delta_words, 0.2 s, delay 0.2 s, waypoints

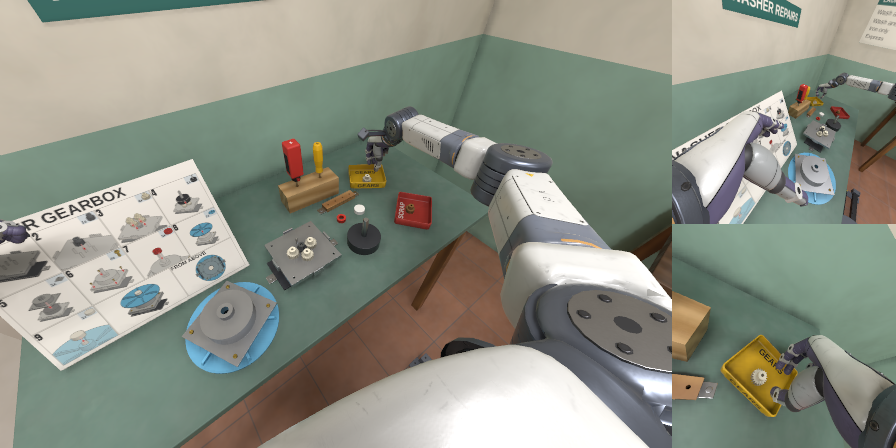R 133 519 746, 0 100 0, -27 0 96, 27, tips 15 26 125, 24 67 126, 6 67 125, -10 40 66, -21 39 59. L -448 271 168, 74 68 2, -3 7 -100, 96, tips 15 12 123, 21 -106 124, 4 -106 125, -13 -107 122, -28 -104 102. Base. Head -28 48. Camera 599, 0 74 67, 100 0 0

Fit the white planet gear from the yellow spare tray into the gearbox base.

R left 6 up 2 away 9 ccw 1 close 1t500499500i500501500m500500500r500500500l500500499 L up 1 near 1 tipaway 0t500500500 B500500501 E501500
